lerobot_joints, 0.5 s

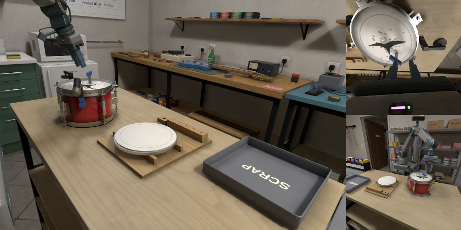R joints -60 35 -12 84 -10 48 45, 484 460 223, 34 4 -94, -21 98 -4, 30. Torso joints 572. Base. Camera 198 -491 381, 60 70 -37, 77 -63 6
{"j1.pos": -60.3, "j2.pos": 34.5, "j3.pos": -11.8, "j4.pos": 84.2, "j5.pos": -9.9, "j6.pos": 48.0, "j7.pos": 44.6, "grip.pos": 27, "t1.pos": 572.1, "forward.pos": 0.0, "left.pos": 0.0, "turn_left.pos": 0.0}

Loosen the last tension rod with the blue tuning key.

{"j1.pos": -42.1, "j2.pos": 40.7, "j3.pos": 4.7, "j4.pos": 70.1, "j5.pos": -4.2, "j6.pos": 67.1, "j7.pos": -2.2, "grip.pos": 27, "t1.pos": 572.2, "forward.pos": 0.0, "left.pos": 0.0, "turn_left.pos": 0.0}
